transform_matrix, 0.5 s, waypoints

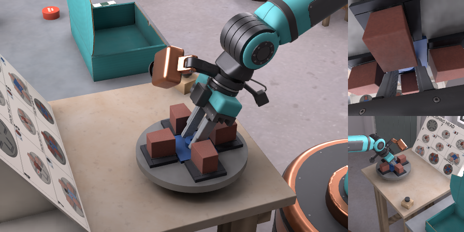R 632 -113 70, 45 -13 -88, 27 96 0, 29. Camera 1159 538 725, -48 -65 -58, -81 59 1
matrix: -0.848 0.271 0.455 0.632 0.237 0.963 -0.131 -0.113 -0.473 -0.003 -0.881 0.070; gripper: 0.029

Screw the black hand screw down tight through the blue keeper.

matrix: -0.847 0.279 0.453 0.632 0.244 0.960 -0.135 -0.113 -0.473 -0.003 -0.881 0.069; gripper: 0.039
